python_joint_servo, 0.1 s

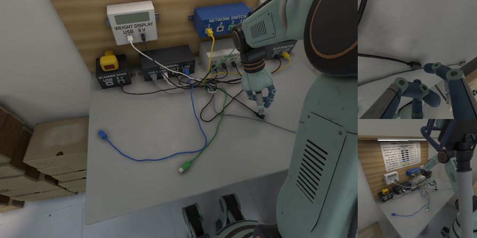R joints 14 15 102 -20 73 141, 343 -180 892, -41 -28 -87, -71 -50 49, 34, tips 0 28 102, 20 11 147, -20 11 146. Torso joints 133. Base. Head -15 56. Camera 55 192 1371, 54 -14 -83, -26 -97 0
arm.servo_j([0.242, 0.260, 1.787, -0.348, 1.267, 2.453])
arm.gripper.move(0.034)
arm.move_thumb(0.000, 0.028, 0.102)
arm.move_index(0.020, 0.011, 0.147)
arm.move_middle(-0.020, 0.011, 0.146)
torso.move(0.133)
base.move(0.000, 0.000, 0.000)
head.move(-0.259, 0.976)

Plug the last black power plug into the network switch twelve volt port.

arm.servo_j([0.243, 0.288, 1.821, -0.352, 1.199, 2.470])
arm.gripper.move(0.033)
